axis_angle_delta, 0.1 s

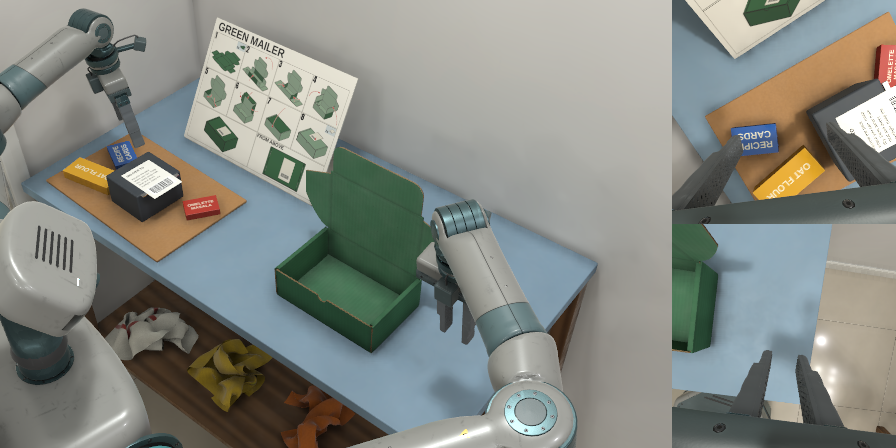R 657 -146 164, 14 2 -99, 20 -98 1, 32. L 541 758 127, 14 -4 -99, -21 -98 1, 109. Base. Camera -82 -721 1237, 47 57 -67, 77 -64 0

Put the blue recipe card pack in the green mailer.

right position: 0.0 0.0 0.0; rotation: 0.67 0.74 0.04 0.1
left position: -0.5 5.4 -3.5; rotation: 0.35 0.02 -0.94 2.2
base: 0.0 0.0 0.0
